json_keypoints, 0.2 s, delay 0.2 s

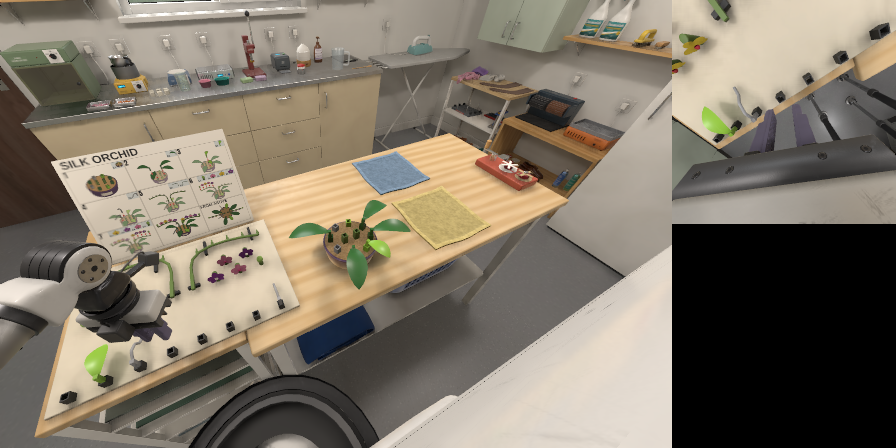R 566 197 107, -2 0 -100, -37 -93 0, 24. Base. Camera 242 -36 606, 62 -31 -72, -45 -89 0
{"arm": {"points": [568.1, 196.4, 226.7, 573.5, 217.3, 106.7, 557.5, 176.6, 106.9]}, "base": [0.0, 0.0, 0.000]}

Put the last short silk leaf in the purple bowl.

{"arm": {"points": [560.8, 306.7, 216.0, 559.3, 328.8, 96.0, 558.3, 285.1, 95.9]}, "base": [0.0, 0.2, 0.000]}
